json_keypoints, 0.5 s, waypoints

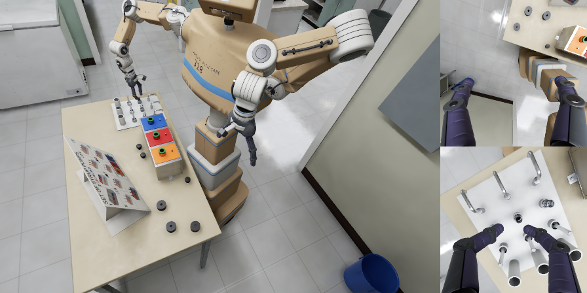R 171 -516 119, -12 14 -98, 76 65 0, 31, tips 0 -24 146, 0 23 146. L 286 331 517, 0 0 -100, 0 -100 0, 126, tips 0 75 146, 0 -74 147. Base. Camera 688 586 1093, -49 -39 -78, -71 70 10
{"right": {"points": [185.4, -533.0, 237.2, 151.5, -532.2, 119.3, 190.1, -499.5, 119.3], "thumb": [0.0, -23.9, 145.8], "index": [0.0, 23.3, 146.4]}, "left": {"points": [286.6, 330.7, 637.5, 286.5, 257.6, 517.5, 286.3, 403.7, 517.4], "thumb": [0.0, 74.5, 146.0], "index": [0.0, -74.1, 146.5]}, "base": [0.0, 0.0, 0.000]}

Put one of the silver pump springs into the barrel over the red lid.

{"right": {"points": [148.8, -578.8, 204.9, 129.6, -595.8, 84.9, 167.0, -561.2, 84.9], "thumb": [0.0, -23.6, 145.7], "index": [0.0, 23.1, 146.0]}, "left": {"points": [286.7, 330.6, 637.5, 286.6, 257.6, 517.5, 286.4, 403.7, 517.5]}, "base": [0.0, -0.1, 0.000]}
